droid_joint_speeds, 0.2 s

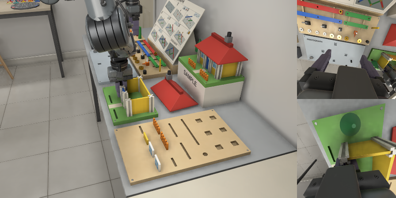R joints 7 18 -76 83 -27 -64 11, 163 -21 27, 0 0 -100, 100 -1 0, 17. L joints -22 -1 5 117 6 -94 -11, 300 280 196, 0 0 -100, 0 -100 0, 94. Torso joints 686. Base. Camera 2 -941 611, 24 80 -55, 95 -30 -1

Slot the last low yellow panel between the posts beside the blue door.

[-0.03, 0.03, 0.05, 0.10, -0.06, -0.07, 0.02, 0.82, 0.00, 0.00, 0.00, 0.00, 0.00, 0.00, 0.00, 0.00, 0.000, 0.000, 0.000, 0.00]
